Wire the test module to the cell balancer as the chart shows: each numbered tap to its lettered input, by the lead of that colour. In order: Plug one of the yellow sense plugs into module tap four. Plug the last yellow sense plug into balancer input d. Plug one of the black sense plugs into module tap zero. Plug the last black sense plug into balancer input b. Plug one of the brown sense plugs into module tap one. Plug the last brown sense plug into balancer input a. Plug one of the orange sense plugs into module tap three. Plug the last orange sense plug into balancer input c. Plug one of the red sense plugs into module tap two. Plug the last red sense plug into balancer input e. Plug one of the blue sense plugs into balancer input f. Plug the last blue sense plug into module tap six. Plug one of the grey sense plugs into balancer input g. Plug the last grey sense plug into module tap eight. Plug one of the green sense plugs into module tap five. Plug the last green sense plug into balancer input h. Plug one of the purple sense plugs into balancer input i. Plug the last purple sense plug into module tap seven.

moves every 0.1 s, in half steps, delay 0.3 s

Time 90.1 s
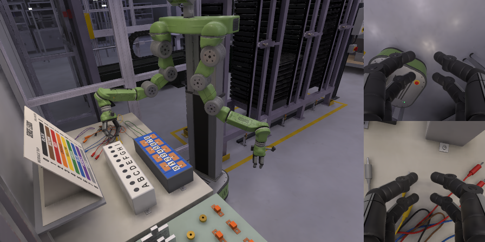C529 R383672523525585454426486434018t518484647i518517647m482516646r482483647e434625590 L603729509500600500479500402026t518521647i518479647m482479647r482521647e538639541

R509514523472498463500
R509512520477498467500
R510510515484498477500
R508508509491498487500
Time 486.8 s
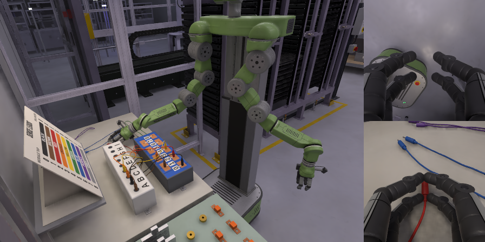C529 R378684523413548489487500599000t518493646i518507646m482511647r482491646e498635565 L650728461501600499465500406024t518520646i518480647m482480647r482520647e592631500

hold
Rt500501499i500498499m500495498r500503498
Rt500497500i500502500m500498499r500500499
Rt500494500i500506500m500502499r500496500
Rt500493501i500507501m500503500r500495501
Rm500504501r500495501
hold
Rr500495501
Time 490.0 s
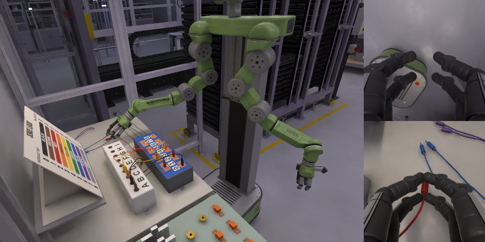C529 R378671522429559462452499588000t518494647i518505647m482507647r482490647e495625569 L650728461501600499465500406024t518520646i518480647m482480647r482520647e592631500

R501464487517440486500
R506466481519440489500
R509468474520440491500
R514470468523440491500
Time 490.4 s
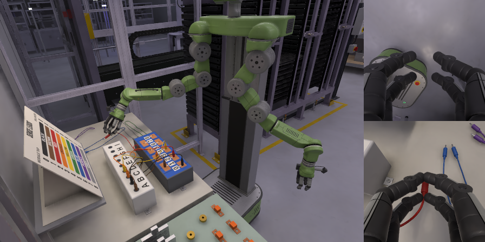C529 R377664520457570444420499560000t518494647i518505647m482506647r482490647e481617569 L649728461501600499465500406024t518520646i518480647m482480647r482520647e592631500

R517468464523440494500
R522470461522440497500
R524472457522440500500
R527474455523442501500
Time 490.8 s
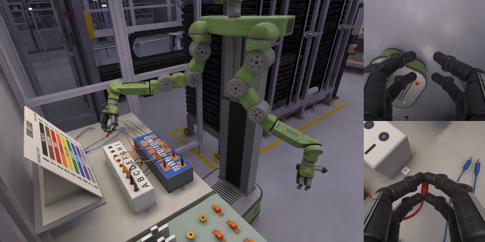C529 R380657514490582443401499516000t518494647i518505647m482506647r482490647e461602564 L649728461501600499465500406024t518520646i518480647m482480647r482520647e592631500

R528474452522442504500
R531474450520442508500
R534476450520442511500
R535478449520444511500
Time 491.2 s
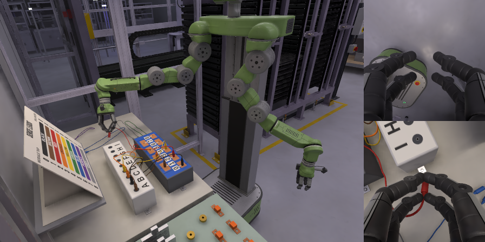C529 R385652505512590457404500473000t518494647i518505647m482507647r482490647e451589553 L649728461501600499465500406024t518520646i518480647m482480647r482520647e592631500

R535480449518444512500
R537480448515444514500
R539482447514444517500
R539484447512444518500
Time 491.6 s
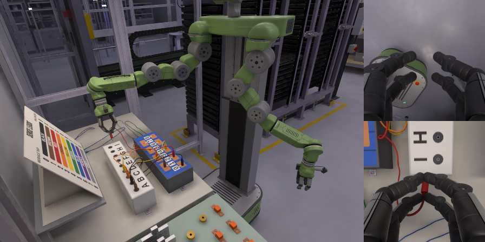C529 R392648495519595477423500437000t518494647i518505647m482507647r482490647e450581541 L649728461501600499465500406024t518520646i518480647m482480647r482520647e592631500

R539486447511444519500
R539488447508444522500
R540488446506442523500
R540490446505444521500
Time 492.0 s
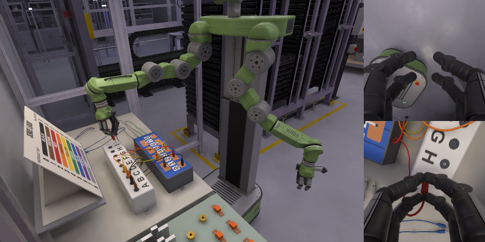C529 R398645485514599492450500413000t518494647i518505647m482507647r482490647e454580533 L649728461501600499465500406024t518520646i518480647m482480647r482520647e592631500

R540492446503444522500
R541496443500444524500
R541500443495442525500
R541502443493444525500
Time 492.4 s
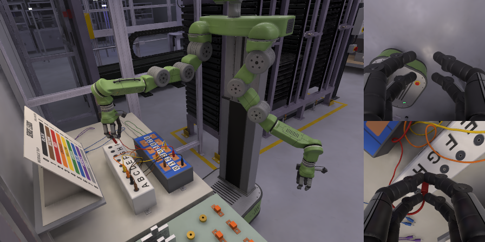C529 R406643472499600500494500400000t518494647i518505647m482507647r482490647e465587524 L650728461501600499465500406024t518520646i518480647m482480647r482520647e592631500

R540506441491444526500
R538508442488444525500
R537508445484446526500
R529508458481450525500
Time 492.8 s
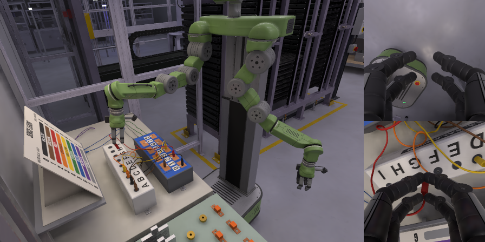C529 R414643459482598493535500406000t518494647i518505647m482507647r482491647e476598522 L650728461501600500465500406024t518520646i518480647m482480647r482520647e592631500

R519510475480458524500
R509508489484476519500
R505506497490494510500
R500504500493504505500
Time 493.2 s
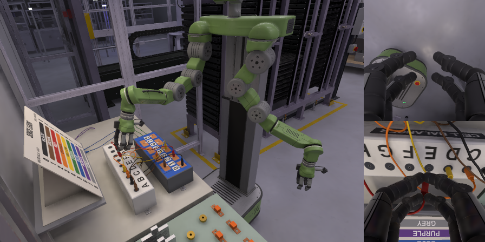C529 R421645448470592473567500426000t518494647i518505647m482507647r482491647e483611526 L650728461501600500465500406024t518520646i518480647m482480647r482520647e592631500

hold
hold
R501496502500500500500
hold
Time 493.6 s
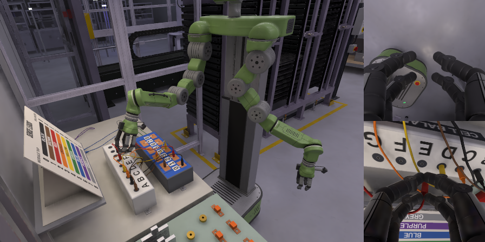C529 R421646446466587465571500430000t518494647i518505647m482507647r482491647e485614528 L650728461501600499465500406024t518520646i518480647m482480647r482520647e592631500

R499504506
R498516508
R497524509
R497526509
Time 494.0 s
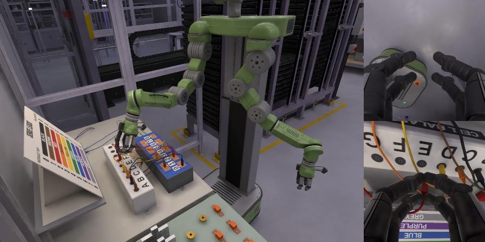C529 R421646446466587465571500429000t518494647i518505647m482507647r482491647e486615528 L650728461501600500465500406024t518520646i518480647m482480647r482520647e592631500

R497524507
R501518504
R501512502
R502510503
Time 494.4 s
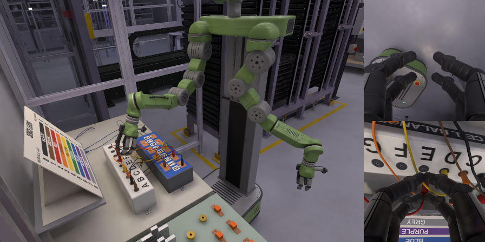C529 R421650447466587466571500429000t518494647i518505647m482507647r482491647e486616529 L650728461501600499465500406024t518520646i518480647m482480647r482520647e592631500

R501516504502500499500
R499520503
R499520503
R501520504
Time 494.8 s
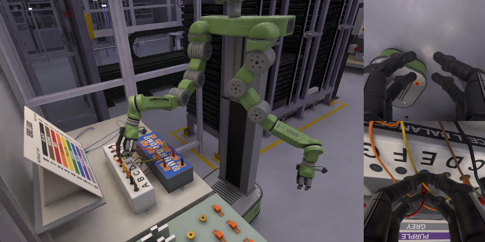C529 R421653447465587465571500429000t518494647i518505647m482506647r482490647e486617530 L650728461501600499465500406024t518520646i518480647m482480647r482520647e592631500

Rt500508496i500487494m500486494r500515494
Ri500488494m500489495r500511495
Rt500506497i500491496m500492496r500508496
Rt500504498i500493497m500494497r500506497
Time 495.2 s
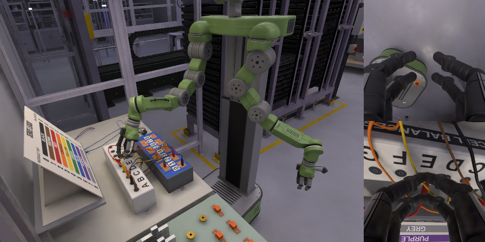C529 R421655448466588466571500429000t518494647i518505647m482504646r482493646e486618530 L650728461501600499465500406024t518520646i518480647m482480647r482520647e592631500

hold
R502496506
Rm500494498
hold
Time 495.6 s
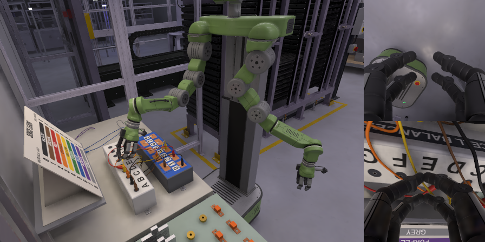C529 R421656447466588466571500429000t518494647i518505647m482504646r482492646e486618530 L650728461501600499465500406024t518520646i518480647m482480647r482520647e592631500

hold
hold
R499506503t500506497i500491496m500492496r500508496
R499512503t500508497i500489495m500490495r500511496
